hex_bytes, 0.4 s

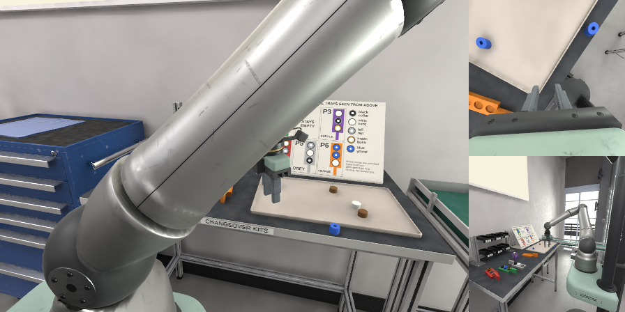R 101 313 566, 11 99 5, 38 0 -93, 32. Base. Camera 385, 0 35 94, 100 -1 0

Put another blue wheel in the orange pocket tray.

B40B1C8A07BE86A957B50800800800
